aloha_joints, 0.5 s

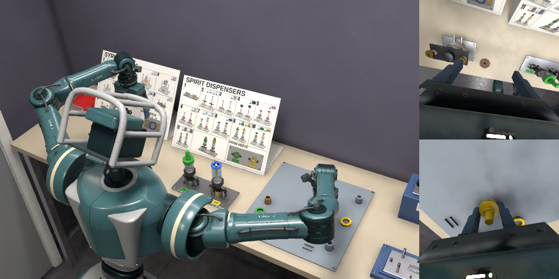R joints 102 65 -119 88 -84 73 -58, 468 -423 908, -1 -1 -100, 98 -19 -1, 40. L joints 122 57 -108 92 -73 99 -147, 467 333 1121, 0 0 -100, 0 -100 0, 110. Torso joints 410. Base. Camera -631 -781 2175, 64 45 -62, 53 -85 -7
[2.125, 1.000, -1.878, 1.603, -1.274, 1.726, -2.559, 1.00, 1.778, 1.139, -2.073, 1.535, -1.472, 1.272, -1.021, 0.37, 0.410, 0.000, 0.000, 0.000]

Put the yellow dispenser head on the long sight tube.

[2.127, 0.998, -1.877, 1.600, -1.272, 1.729, -2.560, 1.00, 1.912, 1.116, -2.059, 1.646, -1.440, 1.388, -1.127, 0.32, 0.409, 0.000, 0.000, 0.000]
